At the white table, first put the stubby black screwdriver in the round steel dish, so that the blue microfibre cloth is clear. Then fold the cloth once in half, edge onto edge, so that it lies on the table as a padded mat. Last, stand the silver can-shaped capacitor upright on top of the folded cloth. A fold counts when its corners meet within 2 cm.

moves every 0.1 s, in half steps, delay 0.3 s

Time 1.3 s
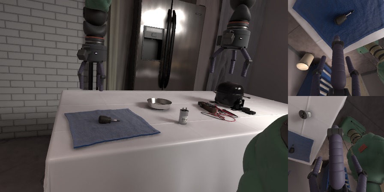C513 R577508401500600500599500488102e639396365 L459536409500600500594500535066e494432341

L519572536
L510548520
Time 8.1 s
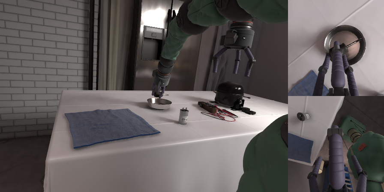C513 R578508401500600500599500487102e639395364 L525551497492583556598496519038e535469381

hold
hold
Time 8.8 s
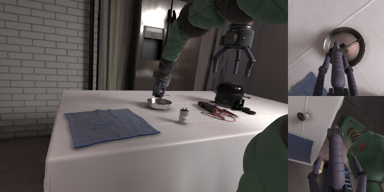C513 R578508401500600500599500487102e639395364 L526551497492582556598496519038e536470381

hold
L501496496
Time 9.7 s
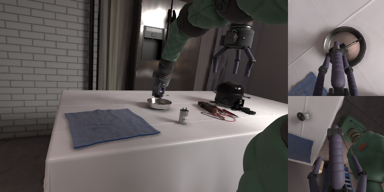C513 R578508401500600500599500487102e639395364 L525553497492582556598496519038e535470381

L501534496500500500510
L500518497500500500504
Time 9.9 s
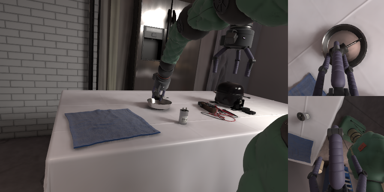C513 R578508401500600500599500487102e639395364 L525557496493582556598496519038e535473381

L501506496500500500511
L500496497
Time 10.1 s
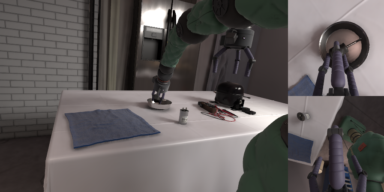C513 R578508401500600500599500487102e639396364 L525560496493582556598496519038e535476381

L501492496
L501492496
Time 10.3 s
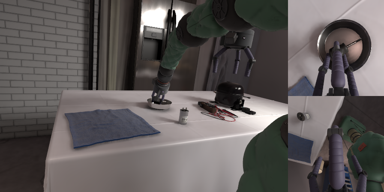C513 R578508401500600500599500487102e639395364 L525561496493582556598496519046e536477381

L501490496
hold
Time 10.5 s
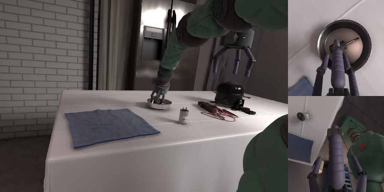C513 R578508401500600500599500487102e639395364 L525561496493582556598496519049e536477381

hold
hold
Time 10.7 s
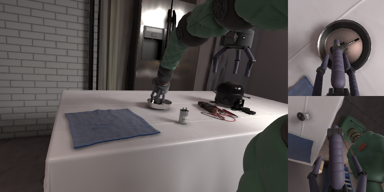C513 R578508401500600500599500487102e639395364 L525560496493582556598496519049e536476381

hold
R494502498500504500500 L499480494
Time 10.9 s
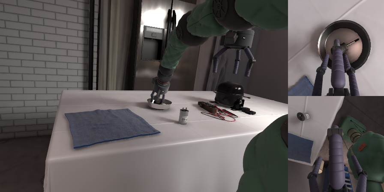C513 R578508401500600500599500487102e639395364 L525560496493582556598496519049e535476381

R488506499500506500500 L496462492
R478514499500510500500 L489436477
R468520499500514500500 L480422459500502500500
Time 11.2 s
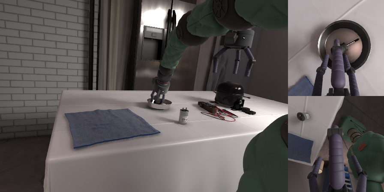C513 R578508401500600500599500486102e639396364 L525559496493582556598496519049e535476381

R458530500500518500500 L464424430495506504500
R449536503500520500500 L448438404491514506500
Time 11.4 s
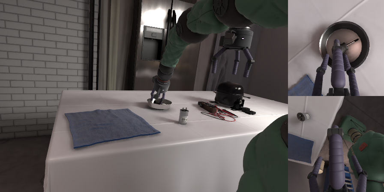C513 R576510401500600500599500484102e638396365 L524555495493582557598496519049e534471380

R440542504502524501500 L438466384485522511500
R435546505502526501500 L433486373481530516500
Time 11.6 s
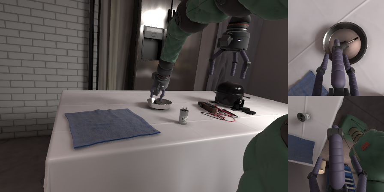C513 R573512402500600500598500479102e635397367 L522549490493583556598497517049e531462378

R433548504502528501500 L431500369477534518500
R430550504500528500500 L430506368477536518500
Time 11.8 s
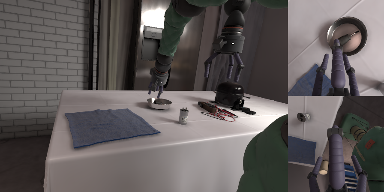C513 R568516402500600500596500473102e630399369 L517546481494584553599500512049e526453373

R432550503500528500500 L431510367476536517500
R430550504500530500489 L431510367477538515497
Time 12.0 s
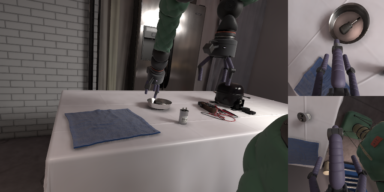C513 R563520403500600500594500465102e625402372 L511546471494587549600506502049e521447368

R432550505502530501500 L432510368477538515500
R432550505502530501478 L431510369476540512494
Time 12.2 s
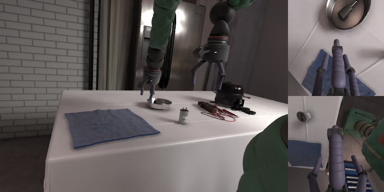C513 R559523403501600500592499460102e619405374 L507547464494589546599509495049e517442364

R432550505500528503500 L431510369476540512500
R432550505500528503484 L431510369476540512491
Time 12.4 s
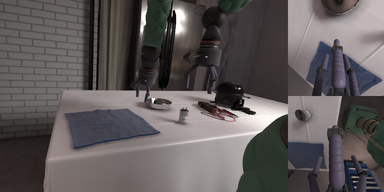C513 R553527403501600500588499452099e614408376 L502548453495591541598513484049e512438359

R432548505500528503500 L431510369477540511500
R433550504502530501485 L431510369477540511496
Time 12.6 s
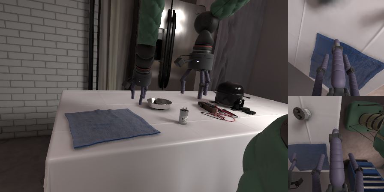C513 R548531404501600500584499446080e608412378 L496549443496593536595515473043e508435355

R433550504502530501500 L431510369477540508500
R433550504502530501485 L432510368477540508500
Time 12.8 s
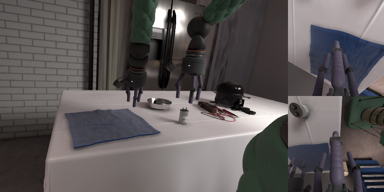C513 R541536405500600500578500438067e603416379 L489550431497596529590516459038e505433350

R434550507502528501500 L433508371478542506500
R434550507500528500486 L433508371478542506494
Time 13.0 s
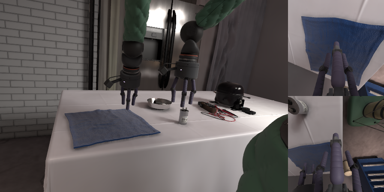C513 R535540405501600500573500431056e598420380 L484551421497597524585515449036e501431345

R437554506499528502500 L433508371478542504500
R439556506500530503488 L433508371478542504500
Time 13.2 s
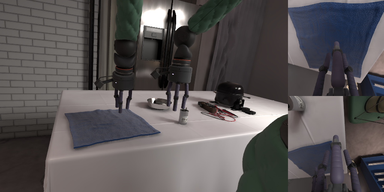C513 R530544405501600500567500426045e593425381 L478552410498598519578513439034e498430341

R446556503500528503500 L433512371479542502500
R453554503502526501500 L433514373479540502500
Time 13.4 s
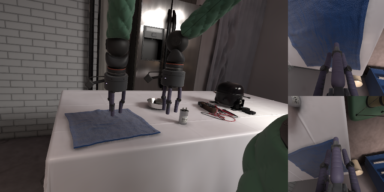C513 R526548406501600500563499422036e588430381 L474553403498599515572511432030e495429336

R463550503502520501500 L439524380482536502500
R473546503 L447534393486528499497
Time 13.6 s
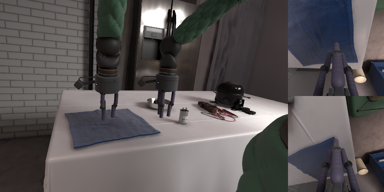C513 R521553406500600500556499417028e584435382 L469554393499600509564508423030e492428332

R484538501 L462540423490518500497
R493528500500504500500 L476540451
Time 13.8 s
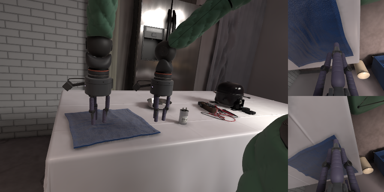C513 R517558407500600500550500413027e581440382 L462556381500600503554503416030e489428328

R498516499 L490528476
L497514488
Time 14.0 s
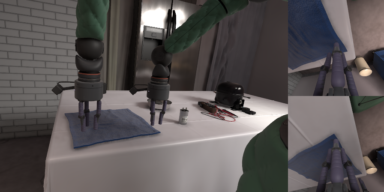C513 R516561407500600500549500413027e579443382 L459560375500600501549500413030e487430326

hold
hold
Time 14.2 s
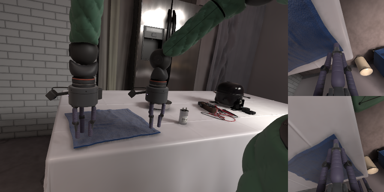C513 R515563407501600500548500412027e578445382 L458562373500600500549500413027e485432326

L503498500
hold
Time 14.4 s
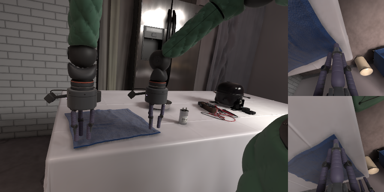C513 R515563407501600500548500412027e578445383 L458563373500600500549500413027e485433326

hold
hold
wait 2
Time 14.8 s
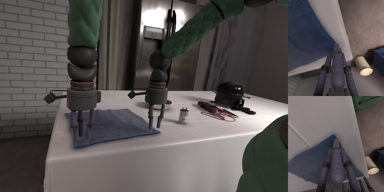C513 R515563407501600500548500412027e578446383 L458563373500600500549500413027e485433326

L504496501
hold
L506496502
L504496501
hold
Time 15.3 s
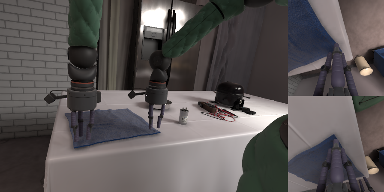C513 R515563407501600500548500412027e578445383 L458563373500600500549500413027e485433326

hold
R503498500
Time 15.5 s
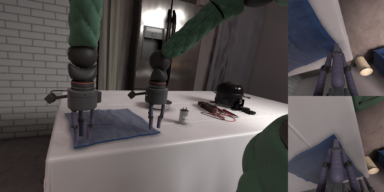C513 R515563407501600500548500412027e578445383 L458563373500600500549500413027e485433326

R503502500 L500500500
R503506502500498503500 L499504502
R505508504 L497508500
R505510506 L497510500
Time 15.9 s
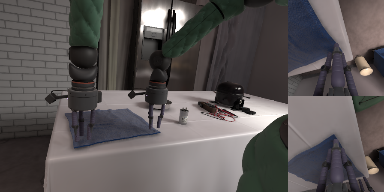C513 R515563407501600500548500412027e578446383 L458563373500600500549500413027e485433326

R505510506 L497510500
R504512505 L496510502
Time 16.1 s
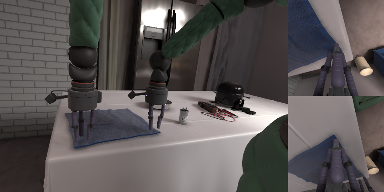C513 R515564407500600500548500413027e578446383 L458564373500600500549500413027e485434326

R504512505 L497510500
R503512502 L499510502
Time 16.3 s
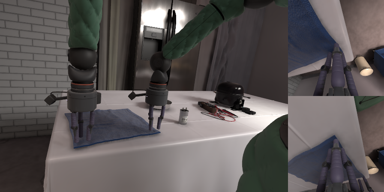C513 R516565408500600500549500413027e578447383 L457565374500600500549500413027e484434327

R503512502 L500512500
R503510500 L503512500
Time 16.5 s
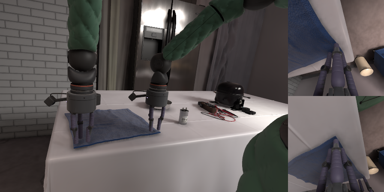C513 R516566408500600500549500413027e578448384 L457566374500600500549500413027e484435327

R503510500 L501510498
R501508498 L501508498
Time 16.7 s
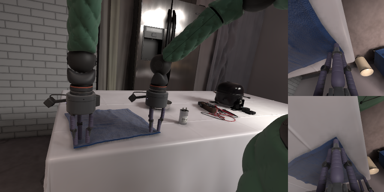C513 R516567409500600500549500413027e578449384 L457567374500600500549500413027e484436327

R503508500 L501506498
R504508498 L503508500
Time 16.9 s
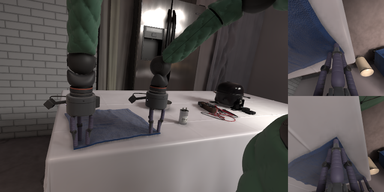C513 R516568409500600500549500413027e578449384 L457568374500600500549500413027e483437328

R503496500 L503496500
hold
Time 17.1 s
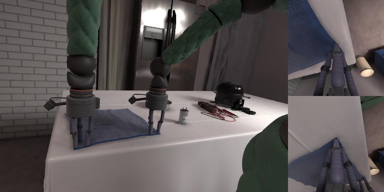C513 R516569409500600500549500413027e578450384 L457569374500600500549500413027e483438328

hold
hold
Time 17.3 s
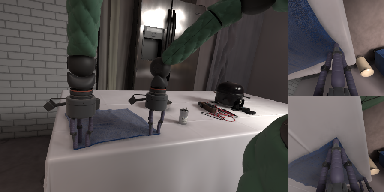C513 R516569409499600500549500413027e578450384 L457569374500600500549500413027e483438328

hold
hold
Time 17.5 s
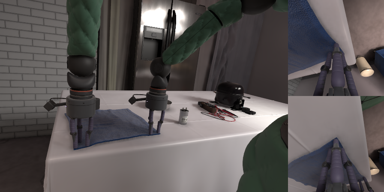C513 R516569409500600500549500413027e578450384 L457569374500600500549500413027e483438328

R502502497 L501500498
R502504497500500500490 L501504498500500500490
R501504498500500500490 L503504500500500500490
R501504498500500500490 L502504501500500500490
R500504500500500500490
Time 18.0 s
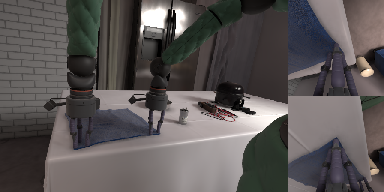C513 R516569409499600500549500413027e578450384 L457569374500600500549500413027e483438328

R502504501500500500491 L500504503500500500490
R502504501 L502502501500500500491
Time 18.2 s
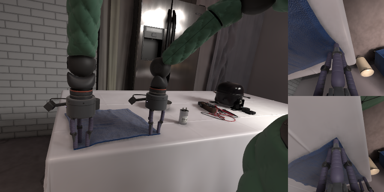C513 R516569409499600500549500413022e578450384 L457569374500600500549500413027e483438328

R502504501500500500495 L502502501500500500492
R502504501500500500495 L502502501500500500495
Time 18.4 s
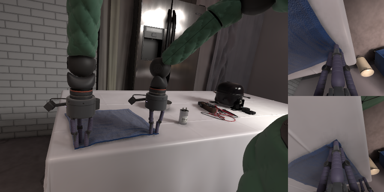C513 R516569409499600500549500413015e577451384 L457569374500600500549500413016e483438328

R500504503 L500502503
L500502503
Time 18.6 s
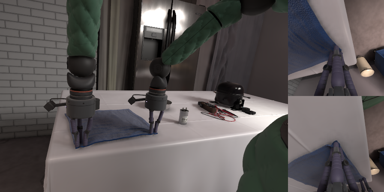C513 R515569409499600500549500413008e577451384 L457570374500600500549500413008e483439328

R500502503 L499500504
R502494501 L500492503
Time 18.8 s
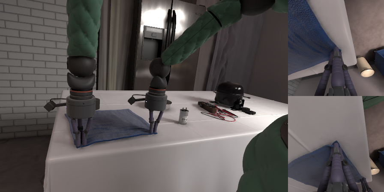C513 R515569409499600500549500413005e577451384 L457570375500600500549500413006e483439329

R503484500 L502482501
R505464496 L504464495
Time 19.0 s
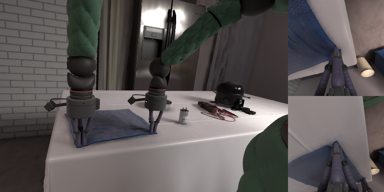C513 R515569409499600500549500413005e577451384 L457570375500600500549500413006e483439329

R509448491 L507448490
R509452491 L508452489
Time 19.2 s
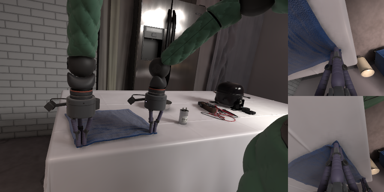C513 R515569409499600500549500413005e577451384 L456569375500600500549500413005e483438329

hold
hold
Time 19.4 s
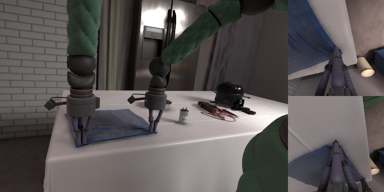C513 R515566409499600500549500413005e578448384 L457566375500600500549500413005e484436327

hold
hold
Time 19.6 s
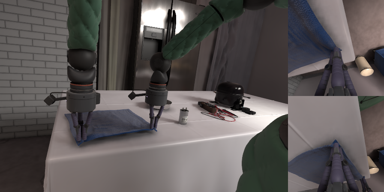C513 R516563408499600500549501413005e579445383 L457563374500600500549500413005e485433326

R509490487 L507490487
R517486473 L515486472
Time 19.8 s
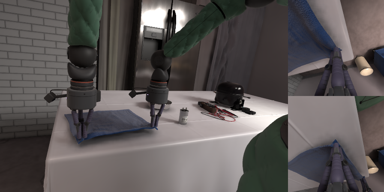C513 R516563408499600500549500413005e579445383 L457563374500600500549500413005e485433326

R531478451 L528480451
R541474433 L538472434
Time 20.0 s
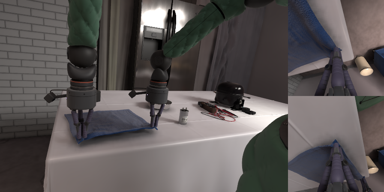C513 R516563408499600500549500413005e579445383 L457563374500600500549500413005e485433326

R550468417 L547468418
R554464408 L551464409
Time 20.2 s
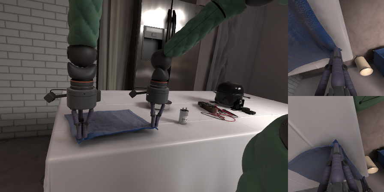C513 R517562406499600500549500413005e580442382 L458562372500600500549500413005e486431324

R556462405 L554462404
R554460408 L552458407
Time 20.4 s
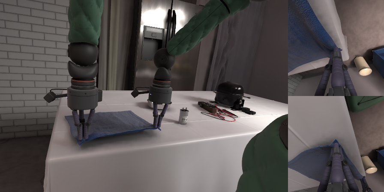C513 R521559399499600500549501413005e582437380 L462559365500600500549500413005e487427320

R539446435 L538446434
R519434470 L517434470
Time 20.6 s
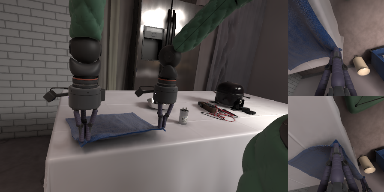C513 R525557392499600500549501413005e584432376 L466557358500600500549500413005e489422315

R493434520 L490434520
R471448561 L468446561
